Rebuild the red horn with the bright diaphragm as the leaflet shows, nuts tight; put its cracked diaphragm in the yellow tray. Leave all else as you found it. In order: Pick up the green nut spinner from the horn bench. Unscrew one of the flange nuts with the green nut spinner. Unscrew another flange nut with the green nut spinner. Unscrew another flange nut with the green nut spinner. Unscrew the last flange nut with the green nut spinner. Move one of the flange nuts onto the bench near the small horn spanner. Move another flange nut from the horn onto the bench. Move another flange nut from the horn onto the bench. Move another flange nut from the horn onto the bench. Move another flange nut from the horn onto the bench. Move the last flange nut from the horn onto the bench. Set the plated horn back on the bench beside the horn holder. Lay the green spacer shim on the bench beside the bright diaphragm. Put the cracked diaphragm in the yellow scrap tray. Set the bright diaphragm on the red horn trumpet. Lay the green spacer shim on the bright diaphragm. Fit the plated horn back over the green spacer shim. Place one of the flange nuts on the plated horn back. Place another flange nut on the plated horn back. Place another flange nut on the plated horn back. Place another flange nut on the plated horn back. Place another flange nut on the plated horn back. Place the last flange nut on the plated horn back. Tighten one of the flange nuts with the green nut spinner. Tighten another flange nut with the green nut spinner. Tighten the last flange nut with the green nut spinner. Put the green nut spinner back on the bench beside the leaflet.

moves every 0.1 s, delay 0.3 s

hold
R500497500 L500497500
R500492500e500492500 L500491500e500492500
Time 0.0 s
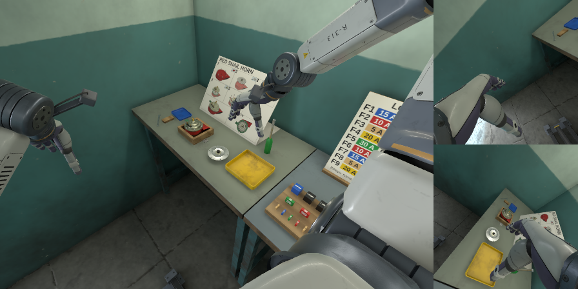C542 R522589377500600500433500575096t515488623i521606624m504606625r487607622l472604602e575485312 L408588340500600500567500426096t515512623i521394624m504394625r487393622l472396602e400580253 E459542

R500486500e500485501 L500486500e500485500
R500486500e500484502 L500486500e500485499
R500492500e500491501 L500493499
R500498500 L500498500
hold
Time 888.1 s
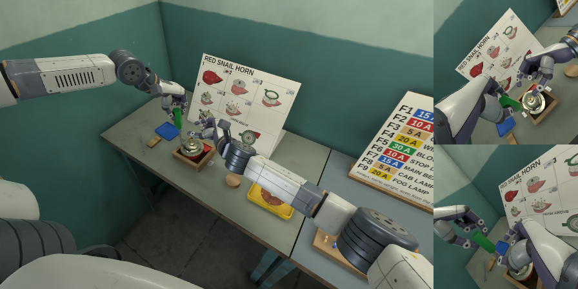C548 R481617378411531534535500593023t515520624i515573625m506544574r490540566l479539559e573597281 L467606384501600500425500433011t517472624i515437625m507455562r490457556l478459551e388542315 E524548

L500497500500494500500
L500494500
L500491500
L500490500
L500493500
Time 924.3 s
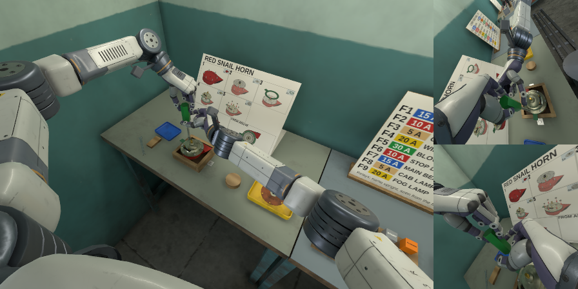C548 R473617391411531535536500593022t515521624i515573625m507543574r490541566l478539560e556591287 L473606391500600500405500532012t516474624i515438625m507455563r490457556l478458551e408551332 E524548

hold
L498500500
hold
hold
hold
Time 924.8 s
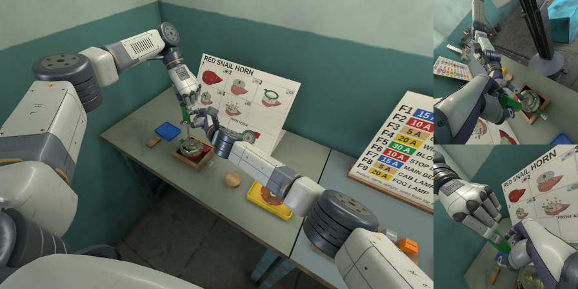C548 R473617391411531534536500593022t515521624i515573625m507543574r490541566l478539560e556591287 L473606391501600500438500578012t516474624i515438626m507455563r490457556l478458551e428551340 E524548

Rt500504500i500495500 Lt500491498i501509498
Lt500498500i500502500
Rt500504500i500495500 Lt500502500i500499500
Rt500504500i500495500 Lt500504500i500497500
Ri500495500 Lt500506500i500491500m500500501r500500501l500500501
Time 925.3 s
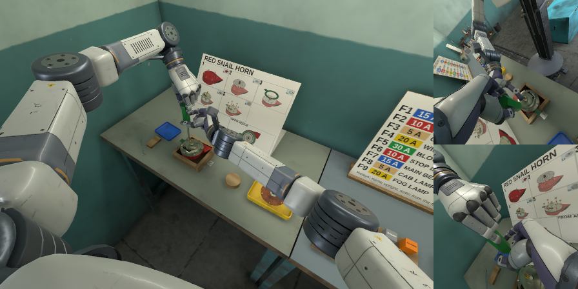C548 R473617391411531534536500593019t515523624i515571625m507543574r490541566l478539560e556591287 L473606391500600500438500578012t515474624i515437626m507455563r490457556l478458551e428551340 E524548

Rt500503500i500495500 Lt500508500i500489499m500501505r500500503l501502503
Rt500501500i500499500 Lt500503500i500493499m500501506r500501503l501503504
Rt500504499i500495498 Lm500500506r500502506l500501504
Rt500509498i501491497m500500497r500500497l501501498 Lm499500506r500501504l500500502
Rt501513497i502487496 Lm499500505r500500504l500500502
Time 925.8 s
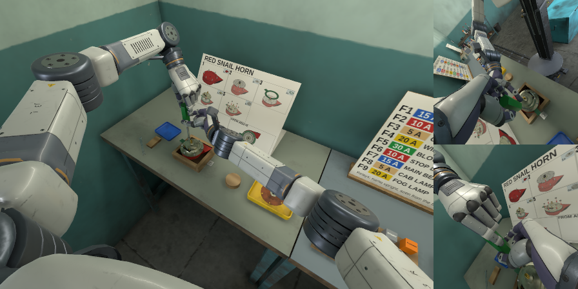C548 R473617391411531534536500593012t515526624i515565626m507543574r490541566l478539560e556591287 L473606391500600500438500578025t515481624i515427625m507456566r490458558l478459553e428551340 E524548

Rm500500497r500500497l501501497 Lr500500502
Rm500500497r500500497 Lm500500502r500500502l501500502
Rm500500497l501500498 L500500500500497500500r500500502
Rm500500497r500500497l500500498 L500500500500489500500l501500502
L499500500500477500500r500501501
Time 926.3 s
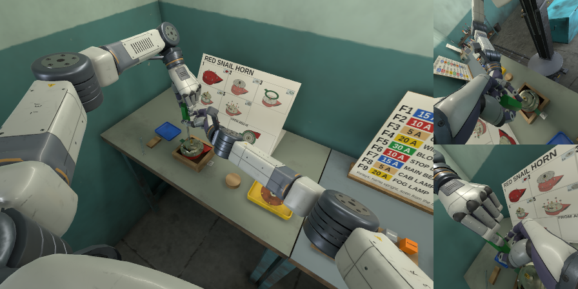C548 R473617391411531534536500593011t515528624i515564625m507543571r490541563l479540557e556591287 L473607391500600500438500578025t515481624i515426625m506456573r490459564l478460557e428551340 E524548

Rm500500497r500501497l500500498 L499500501500461500500r500501501
L499500501500449500500l500501501e448496478
Rm500500497r500501497l500501498 L499499500500444499500
L499499500501444499500
L500499500501449499500e464489474
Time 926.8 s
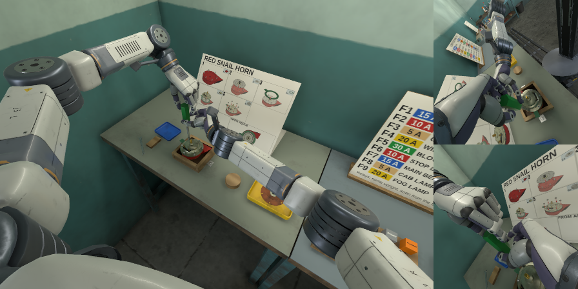C548 R473617391411531534536500593011t515528624i515564625m507543567r490541559l479540554e556591287 L473607391499600500416499555025t515481624i515426625m506456574r490460566l479460559e418552337 E524548

Rm500501498r500501499l500501499 L501499500501454499500
L501500500501457499500
L500500500500460499500
L500500500500461500500e494490494
L500500500500461500500
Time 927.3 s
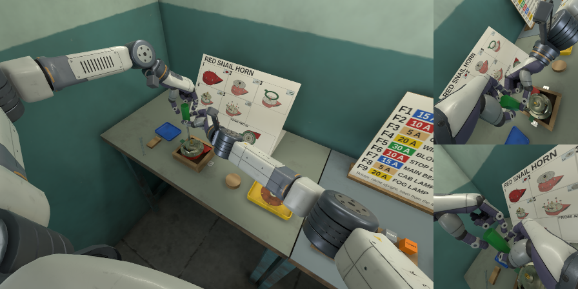C547 R473617391411531534536500593011t515528624i515564625m507544564r490542557l478541552e556591287 L473607392499600500406499466025t515481624i515426625m506456574r490460566l478461560e397548325 E524548

L500500501500461500500e506489504
L500500501500460500500
L500499501500456500500
L500500501500450500500
L500500501501446500500e534492523
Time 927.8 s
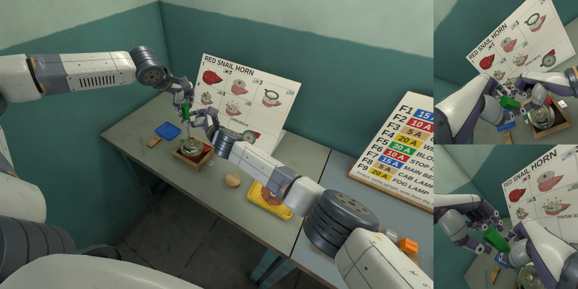C547 R473617391411531534536500593011t515528624i515564625m507544563r490542556l478542551e556591287 L473607391500600500449499414025t515481624i515426625m506456574r490460566l478461560e395543322 E524548

L500500501501444500500
L500499501500442501500
L500500500499443501500e549500524
L500501499499443500500
L500501499499443500500
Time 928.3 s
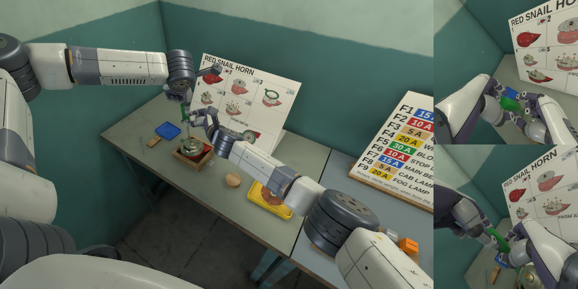C548 R473617391411531534536500593011t515528624i515564625m507544563r490542556l478542551e556591287 L472606392501600501543500410025t515481624i515426625m506456574r490460566l478461560e408539331 E524548

L500501499499443500500e544504513
L500501499499442501500e547493510
L500499499500457501500
L501498500500479500500
hold
